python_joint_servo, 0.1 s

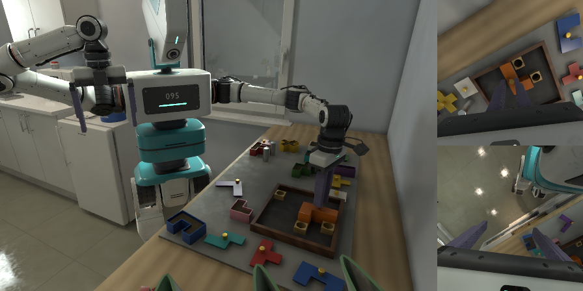R joints 131 55 -85 122 -48 108 -105, 284 -215 303, 0 0 -100, 0 100 0, 128. L joints 87 43 -83 66 86 -94 -135, 575 341 84, 0 0 -100, 38 -92 0, 24. Torso joints 385. Base. Camera 1085 -170 537, -87 32 -38, 35 94 -1
right.servo_j([2.282, 0.958, -1.488, 2.127, -0.843, 1.881, -1.834])
right.gripper.move(0.128)
left.servo_j([1.525, 0.750, -1.440, 1.148, 1.501, -1.645, -2.356])
left.gripper.move(0.024)
torso.move(0.385)
base.move(0.000, 0.000, 0.000)

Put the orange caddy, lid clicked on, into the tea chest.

right.servo_j([2.278, 0.960, -1.490, 2.135, -0.847, 1.875, -1.832])
left.servo_j([1.519, 0.840, -1.432, 1.213, 1.504, -1.649, -2.200])
torso.move(0.388)
